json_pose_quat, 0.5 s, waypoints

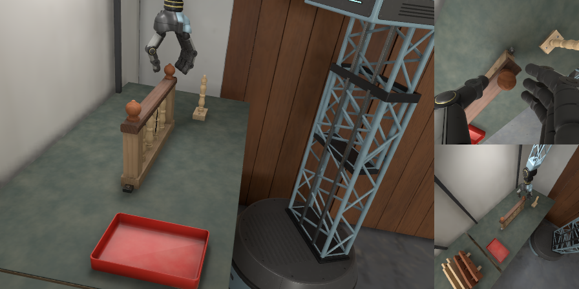R 605 -136 243, 0 -1 -100, -97 -26 0, 65, tips 0 -46 176, 30 42 178, 0 42 178, -30 42 178. Camera 772 954 571, -28 -83 -49, -96 25 13
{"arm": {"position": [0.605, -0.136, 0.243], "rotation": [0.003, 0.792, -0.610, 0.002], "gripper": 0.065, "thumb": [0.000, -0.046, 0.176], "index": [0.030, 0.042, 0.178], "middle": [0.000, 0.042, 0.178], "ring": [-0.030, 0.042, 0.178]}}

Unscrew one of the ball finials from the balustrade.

{"arm": {"position": [0.604, -0.136, 0.234], "rotation": [-0.001, 0.792, -0.610, 0.004], "gripper": 0.042, "thumb": [0.000, -0.030, 0.174], "index": [0.030, 0.032, 0.177], "middle": [0.000, 0.032, 0.177], "ring": [-0.030, 0.032, 0.177]}}
